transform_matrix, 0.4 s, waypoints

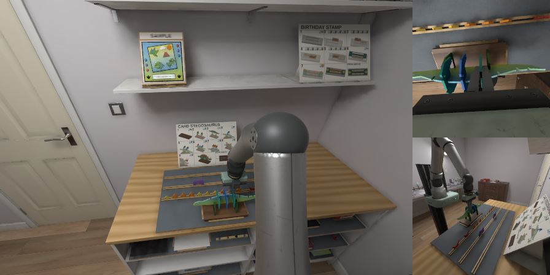R 505 -47 956, 0 0 -100, -1 -100 0, 3. Base. Camera 21 139 1603, 83 -10 -55, -12 -99 0
matrix: 1.000 -0.005 0.001 0.505 -0.005 -1.000 -0.001 -0.047 0.001 0.001 -1.000 0.956; gripper: 0.003
base: 0.000 0.000 0.000

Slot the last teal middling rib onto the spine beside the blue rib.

matrix: 1.000 -0.005 0.002 0.505 -0.005 -1.000 -0.001 -0.047 0.002 0.001 -1.000 0.956; gripper: 0.015
